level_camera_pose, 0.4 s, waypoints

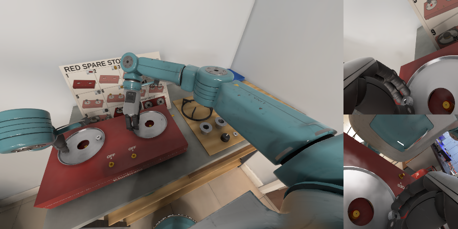R -144 359 294, -9 99 -7, -5 -7 -100, 14, tips 15 32 125, 24 61 125, 6 62 125. L -373 359 193, -12 99 -2, 84 9 -54, 14, tips 15 -31 125, 24 -61 125, 6 -60 126. Base. Head -23 46. Camera 1276, 0 72 70, 100 0 0
R464590323491599493495493400014t500500500i500500500m500500500 L407590298488599498584509446014t500500500i500500500m500500500 B500500500 E500500

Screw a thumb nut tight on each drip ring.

R464590323489599494441489420000t501513496i499495498m500494498 L407590298490599498541503409000t501485495i499504498m499506497 E501500
